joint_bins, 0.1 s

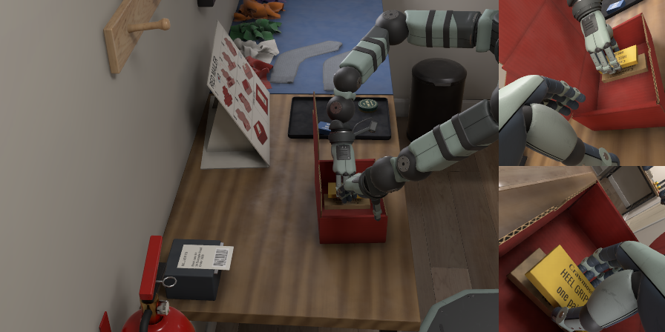R joints 87 27 76 87 42 -16 -116, 483 -19 48, 0 -1 -100, 0 100 -1, 45, tips 13 11 104, 17 68 105, 4 68 105, -10 67 102. L joints 138 39 11 112 -7 -20 -70, 465 181 149, -10 -16 -98, -57 82 -7, 69, tips 12 2 105, 17 -80 106, 3 -80 105, -10 -81 102. Torso joints 715. Base. Camera 634 1405 1105, 5 -82 -57, -100 -3 -5

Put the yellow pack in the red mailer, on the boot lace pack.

126 127 126 126 126 128 126 96 128 126 129 128 130 129 128 128 128 128 128 128 128 128 128 128 128 128 128 220 128 128 128 128 128 128 128 128 128 128 128 128 128 128 128 128
